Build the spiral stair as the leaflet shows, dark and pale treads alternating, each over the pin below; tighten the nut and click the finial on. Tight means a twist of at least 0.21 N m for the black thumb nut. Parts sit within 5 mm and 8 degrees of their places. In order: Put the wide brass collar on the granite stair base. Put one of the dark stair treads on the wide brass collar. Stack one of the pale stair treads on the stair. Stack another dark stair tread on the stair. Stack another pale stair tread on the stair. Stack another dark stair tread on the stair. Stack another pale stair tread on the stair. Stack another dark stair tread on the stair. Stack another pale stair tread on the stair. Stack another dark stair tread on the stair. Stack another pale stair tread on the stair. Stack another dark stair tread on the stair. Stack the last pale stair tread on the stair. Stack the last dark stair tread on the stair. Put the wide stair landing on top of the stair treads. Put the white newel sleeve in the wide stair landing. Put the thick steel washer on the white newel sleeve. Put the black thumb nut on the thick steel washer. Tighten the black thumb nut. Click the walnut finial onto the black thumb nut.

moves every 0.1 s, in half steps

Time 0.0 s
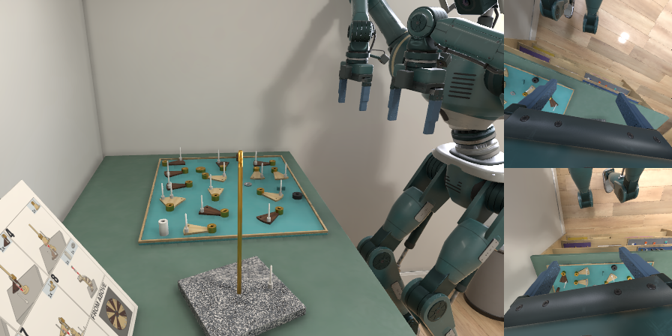C522 R580565543500600500533500406110e593473607 L591556457499600500533500406110e638523403

hold
B502502502
B507506505
B514511511
B521516516
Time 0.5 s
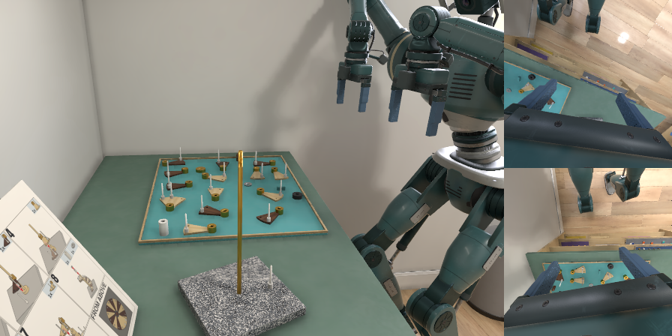C522 R577565536500600500535500407110e590473603 L590556451499600500536500407110e638523399

B526522521
B531527526
B536531530
B540533532
B542535533
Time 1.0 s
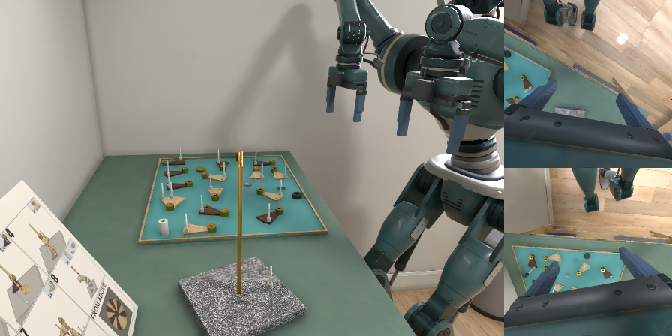C522 R564565505500600500545500411110e571473574 L587556421499600500545500411110e640523377

B543537535
B544537536
B543537536
B541535534
B539533531
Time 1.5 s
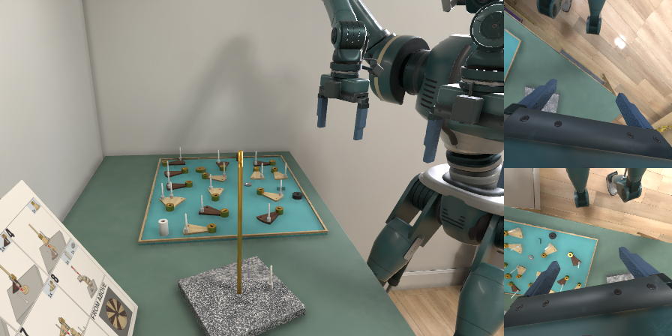C522 R555565468500600501556500417110e552473534 L587556388499600500556501417110e647523347

B535529528
B531526525
B525521521
B519516516
B513510510
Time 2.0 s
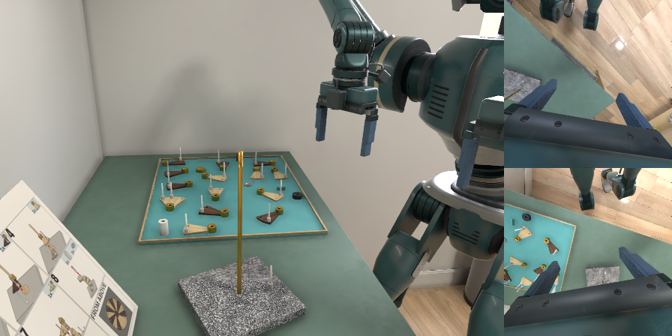C522 R550565439500600501563500423110e542473505 L590556362499600500563501423110e653523328

B506505505
hold
hold
hold
hold
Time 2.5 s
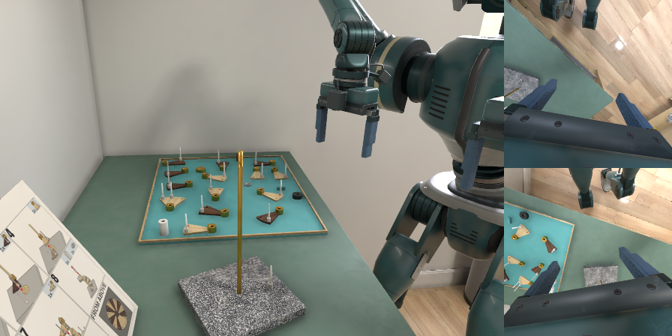C522 R550565438500600500564500423110e541473503 L590556361499600500564500423110e653523327

hold
hold
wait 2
R493498499500504500500
R484494500497510500500
R475492502497518500500e508496515
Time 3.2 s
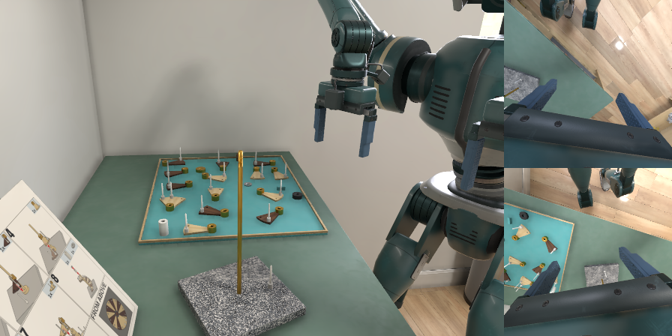C522 R549564438500600500561500421110e541474504 L590556361499600500564500423110e653523327

R463488503494524500500e513494519
R455484503493528499500e513496525
R447480507492534501500e515496529
R437476512490542502500e517496533
R429472518487546500500e518498537
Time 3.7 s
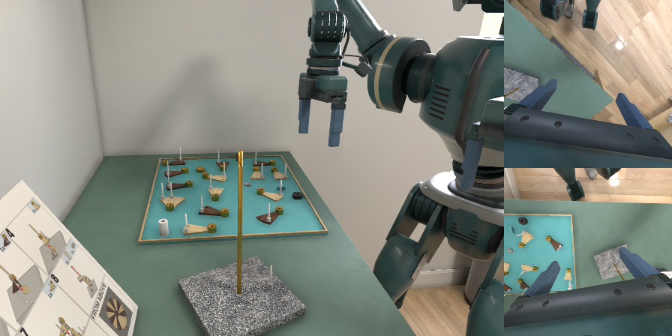C522 R535559439499600493534494406110e544473511 L590556361499600500564500423110e653523327

R421470524486550498500e520500541
R414468532483554498500e523502544
R408464542481558497500e525504548
R405462553480562496500e526508549
R404466565477564496500e527512552
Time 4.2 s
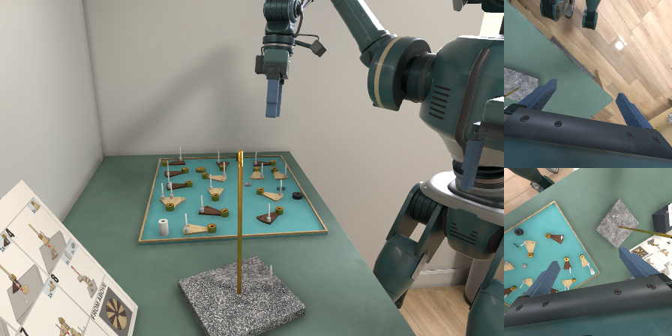C522 R511550449494597477482477404110e550474524 L590556361499600500564501423110e653523327

R404468578475566495500e528514553
R406470591474566493500e528518553
R410476602472566492500e528522553
R416484610471566491500e527526552
R424492619471566491500
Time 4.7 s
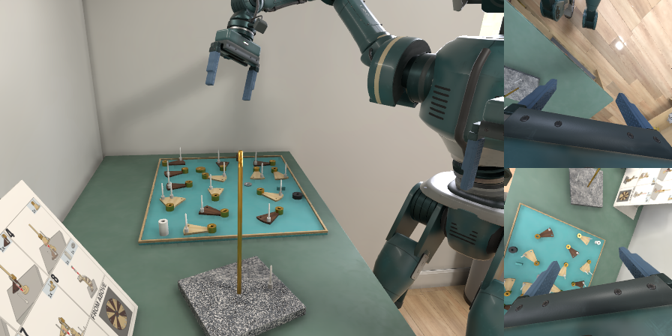C522 R486543475481590460429459443110e557480539 L590556361499600500564501423110e653523327

R432502626472564489500
R442512629471564488500
R450522629469562487500
R460532626472558487500
R468542623475554486500
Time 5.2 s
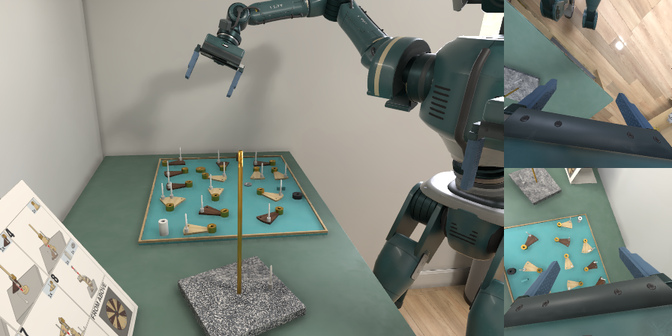C522 R471547510465580452408462505110e563491551 L590556361499600500564501423110e653523327

R476550617475552486500e511542530
R484554608476548485500e509544529
R492556598478544486500e506540524
R497558590482540487500e506536521
R499558578485536487500e503538518
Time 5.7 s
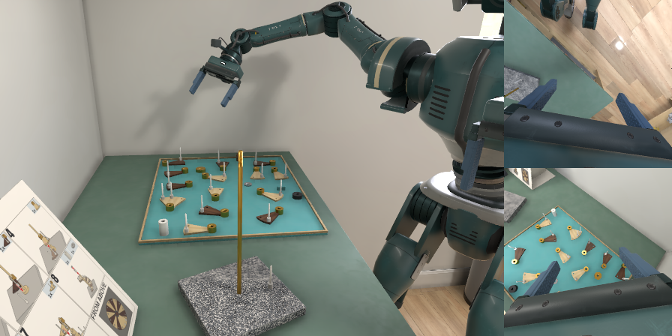C522 R467562539453575452416481551110e565502559 L590556361499600500564501423110e653523327

R502554568486532488500
R504552559488528490500
R505546552489524491500
R506540542491520492500e501524508
R505532534494516492500e502522507
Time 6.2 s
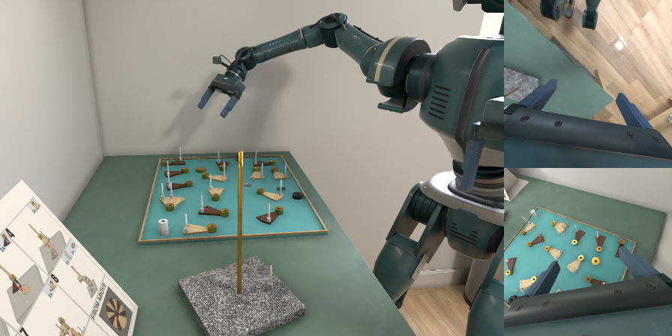C522 R468575554449574456431496572110e565510562 L590556361499600500564500423110e653523327

R505526525495512493500
R504520517497510497500
R502512510498506499500
hold
hold
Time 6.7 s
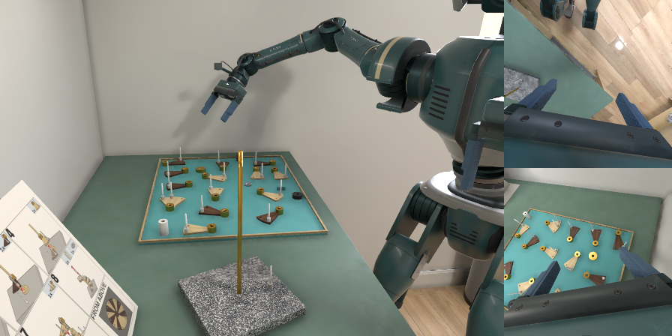C522 R469580558448574458437500577110e565512562 L590556361499600500564500423110e653523327

hold
R502530501500500500460
R500562503500500500460
R500584503500502500460
R502594504500502500460
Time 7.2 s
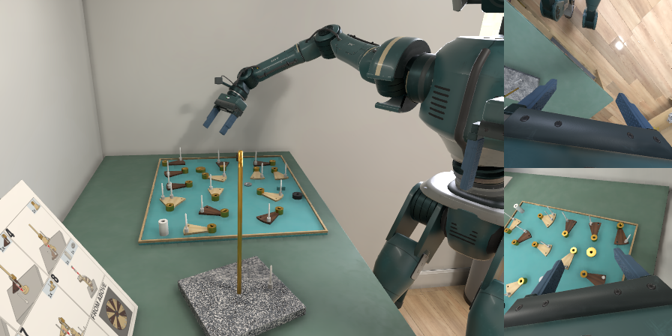C522 R469594559448574458437500578088e562518563 L590556361499600500564500423110e653523327

R500586503500500500460
R500566503503500500462
R502536501
hold
hold
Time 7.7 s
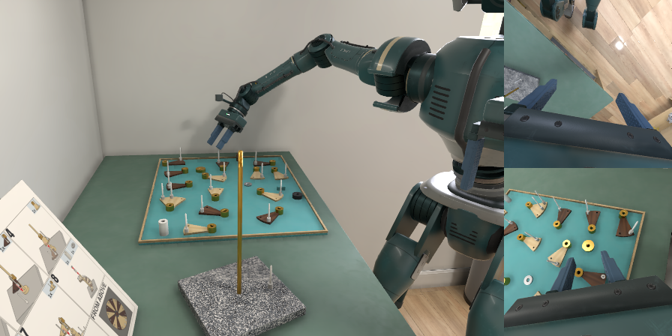C522 R469606559448575459437499578045e558525562 L590556361499600500564500423110e653523327

hold
hold
hold
R486520488
R471542478
R462556470497500500500
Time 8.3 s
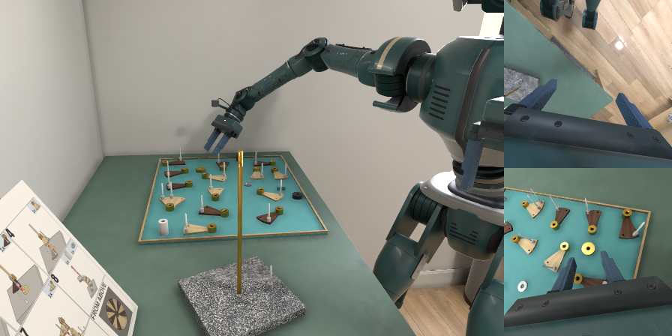C522 R465612556448575458437500578045e554527560 L590556361499600500564500423110e653523327

R462558470
R468548473
R473536479
R480524486
R488518490
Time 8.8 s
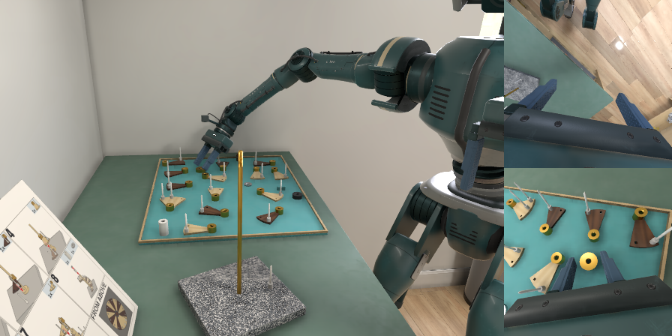C522 R458622550448574458437501578045e542535553 L590556361499600500564500423110e653523327

R495510496
R498504499
hold
hold
R500500500500500500460
R500500500500500500460
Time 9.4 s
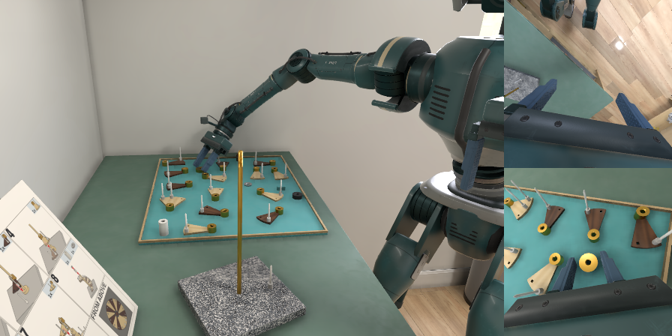C522 R458623550448574458437500578040e541536552 L590556361499600500564500423110e653523327

R500500500500500500460
hold
hold
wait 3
R500468500
R501436496
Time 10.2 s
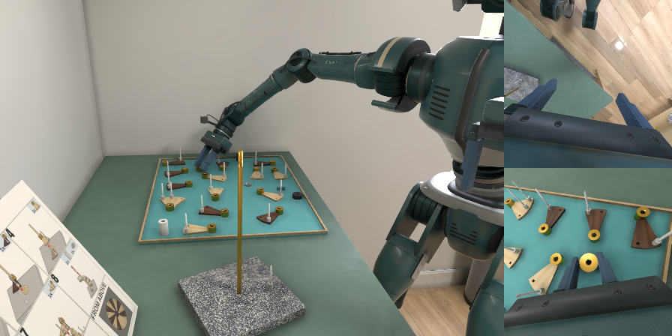C522 R458621550448574458437501578033e543535553 L590556361499600500564500423110e653523327

R503416479500494500500
R501414453500488500500
R500428426500484500500
R500446405500480500500
R499454397500478500500
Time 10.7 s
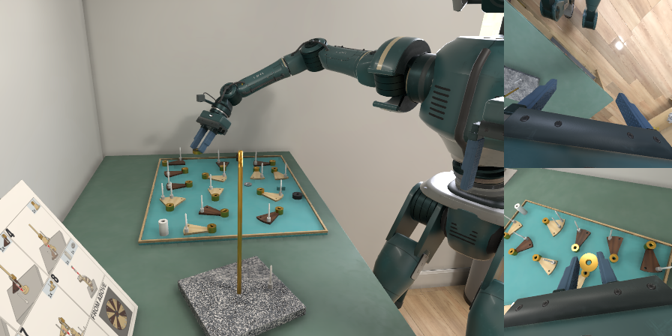C522 R458601534453574453429500570033e551527559 L590556361499600500564500423110e653523327

R501454398500476500500
R502452396498476499500
R501454398498478499500
R501456398500478500500
R502454399499478502500
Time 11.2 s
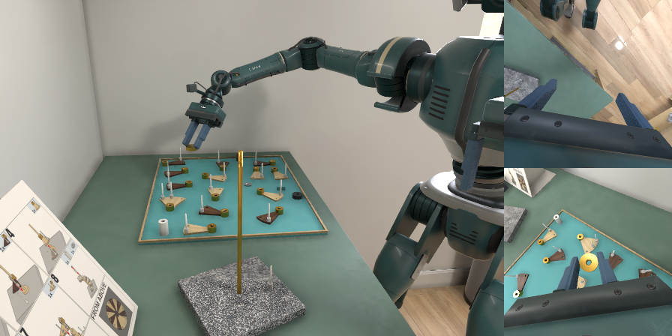C522 R458588506465575444415500553033e547527556 L590556361499600500564500423110e653523327

R506452397499480502500
R511452398500480500500
R515454400500482500500
R519454401497484500500
R524454402498486499500
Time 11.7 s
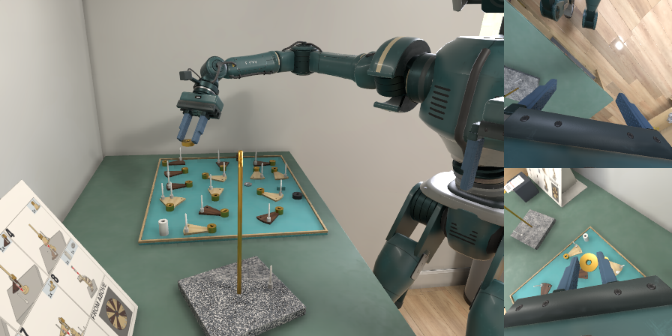C522 R461575478475574438407500537033e540531551 L590556361499600500564500423110e653523327

R530454404500488500500
R535454404500490500500
R540454405500492500500
R543454407500492500500
R544456409497494500500
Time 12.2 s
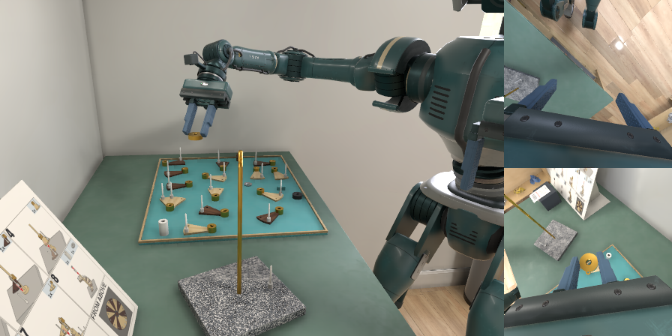C522 R471563452481575436404500529033e531535542 L590556361499600500564500423110e653523327

R547456409497494500500e466504457
R547456411500494500500
R547456409500494500500
R547458409500494500500
R545460407500494500500
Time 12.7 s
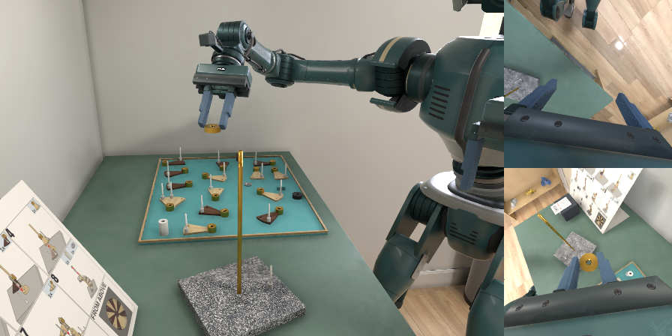C522 R484551427484574435403500524033e521536527 L590556361499600500564500423110e653523327

R544464406500494500500
R542472402500492500500
R539480399500492500500
R535488395497492500500e481488412
R531496397499490502500
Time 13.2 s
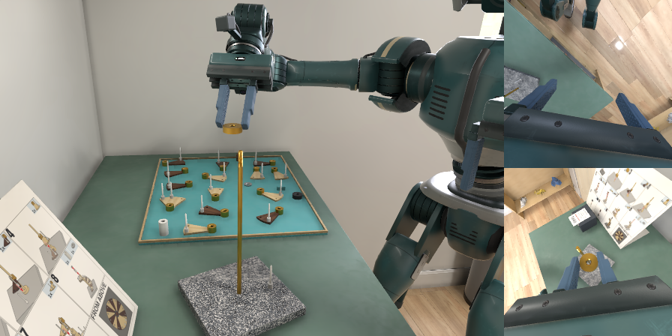C522 R495544400489574434401500517033e513535503 L590556361499600500564500423110e653523327

R525500413499490502500
R518502433500492500500
R509502462
hold
hold
